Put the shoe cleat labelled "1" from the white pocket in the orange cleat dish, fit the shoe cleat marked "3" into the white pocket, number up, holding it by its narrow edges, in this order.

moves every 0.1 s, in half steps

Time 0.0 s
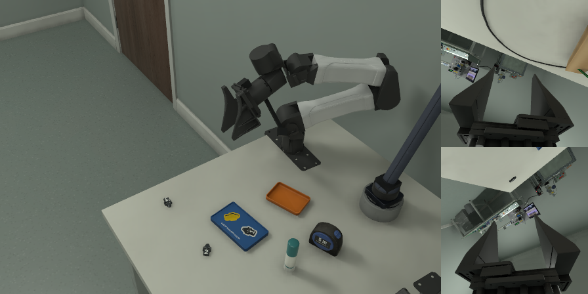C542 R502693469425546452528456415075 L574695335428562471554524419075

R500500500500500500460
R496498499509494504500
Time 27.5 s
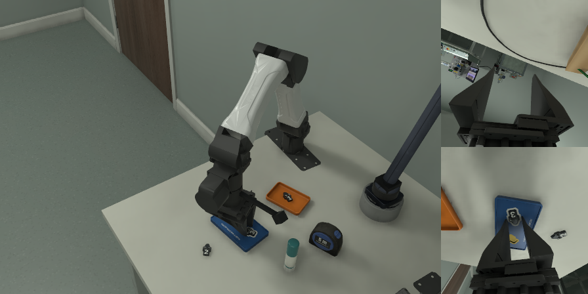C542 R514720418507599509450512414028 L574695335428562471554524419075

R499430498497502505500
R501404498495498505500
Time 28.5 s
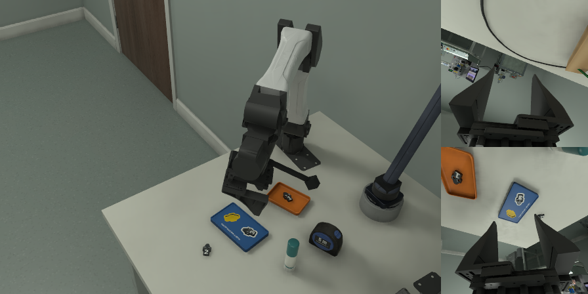C542 R519697422479597508483504402075 L574695335428562471554524419075

R497452534500442552500
R492450529497450547500
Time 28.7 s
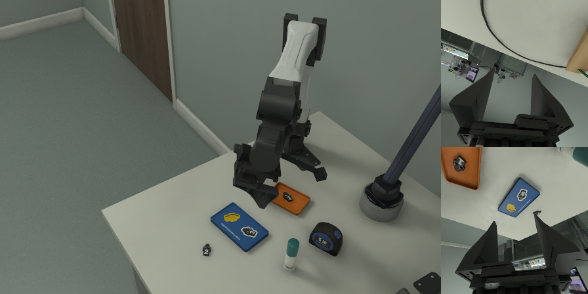C542 R521694424468595504496503400075 L574695335428562471554524419075

R488448524496462537500
R487448520498472528500
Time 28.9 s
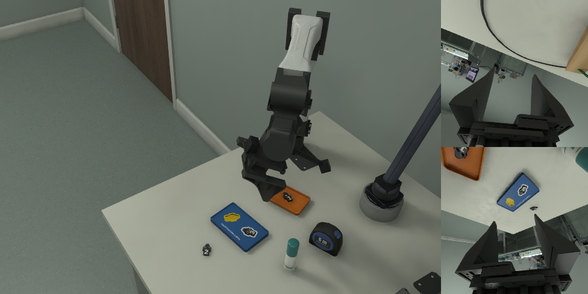C542 R521691426461592500504502400075 L574695335428562471554524419075

R489458513
hold
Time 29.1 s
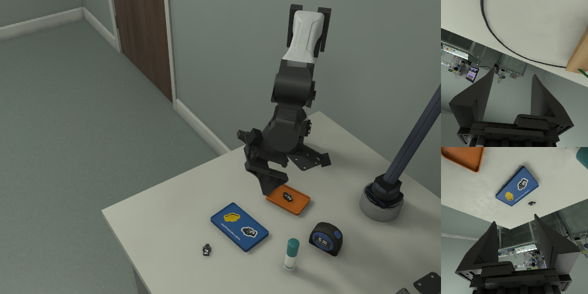C542 R520687427455589496510501401075 L574695335428562471554524419075

hold
hold
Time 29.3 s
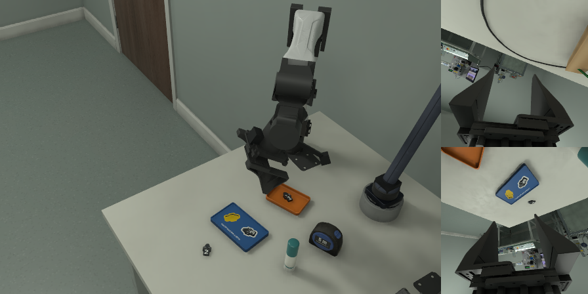C542 R520687428454589496512502401075 L574695335428562471554524419075

hold
hold
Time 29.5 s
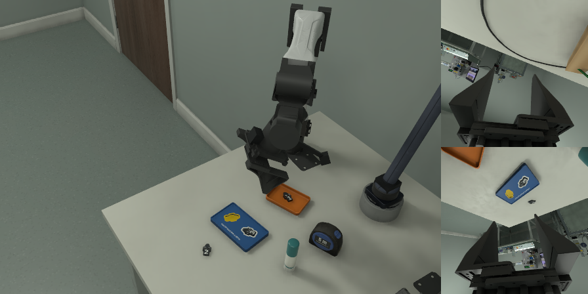C542 R520687428454589496512502401075 L574695335428562471554524419075

hold
hold
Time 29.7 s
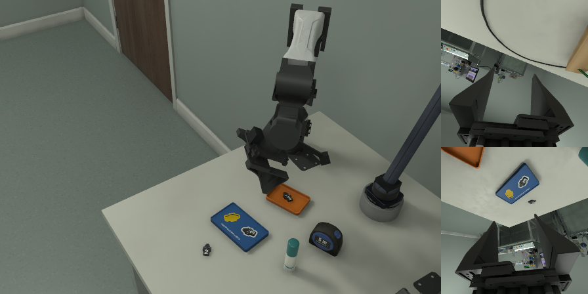C542 R520687428454589496512502401075 L574695335428562471554524419075

hold
hold
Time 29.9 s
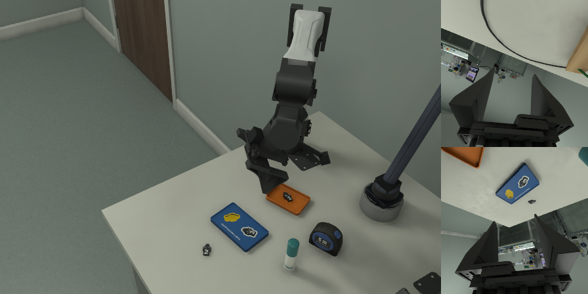C542 R520687428454589496512502401075 L574695335428562471554524419075

hold
hold
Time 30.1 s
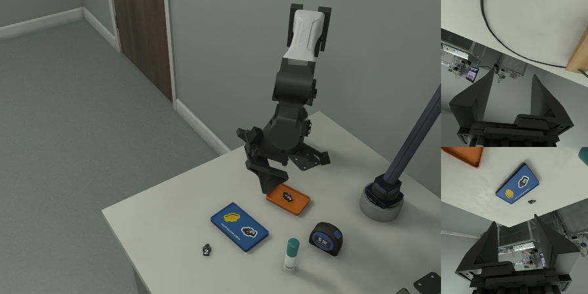C542 R520687428454589496512502401075 L574695335428562471554524419075

done
